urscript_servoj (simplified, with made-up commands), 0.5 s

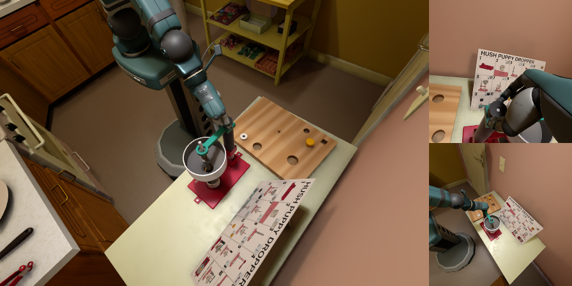R joints -81 17 118 4 30, 114 547 290, -28 18 -94, 54 84 0, 16, tips 11 26 124, 14 68 125, 7 45 62. Torso joints 668. Base. Camera 380 820 788, -31 -43 -85, -68 73 -11
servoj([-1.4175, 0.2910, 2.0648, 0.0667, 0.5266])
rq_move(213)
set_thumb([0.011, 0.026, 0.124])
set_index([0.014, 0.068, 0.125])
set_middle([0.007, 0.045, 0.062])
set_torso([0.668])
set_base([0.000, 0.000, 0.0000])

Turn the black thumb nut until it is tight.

servoj([-1.4103, 0.2844, 2.0823, 0.0463, 0.5656])
rq_move(253)
set_thumb([0.025, 0.055, 0.113])
set_index([0.019, 0.040, 0.115])
set_base([0.000, 0.000, -0.0002])
